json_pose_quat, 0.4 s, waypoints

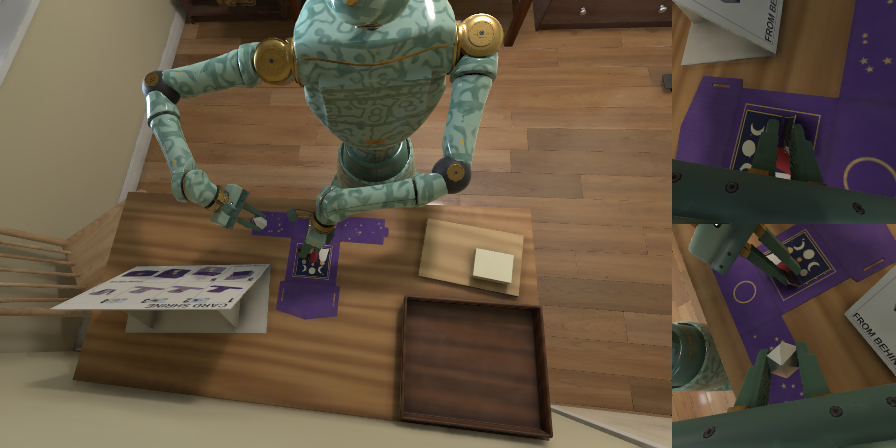R 434 -338 86, 18 55 -82, 92 -38 -5, 27. L 507 -218 25, 37 -52 -77, -88 9 -47, 13. Base. Camera 758 -12 996, -32 -11 -94, 0 99 -12
{"right": {"position": [0.434, -0.338, 0.086], "rotation": [0.187, -0.795, -0.525, -0.239], "gripper": 0.027}, "left": {"position": [0.507, -0.218, 0.025], "rotation": [0.019, 0.586, -0.737, 0.337], "gripper": 0.013}, "base": [0.000, 0.000, 0.000]}

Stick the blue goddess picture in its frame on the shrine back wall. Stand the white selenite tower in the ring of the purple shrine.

{"right": {"position": [0.420, -0.326, 0.036], "rotation": [0.087, -0.870, -0.458, -0.157], "gripper": 0.025}, "left": {"position": [0.507, -0.217, 0.025], "rotation": [0.018, 0.589, -0.735, 0.336]}}
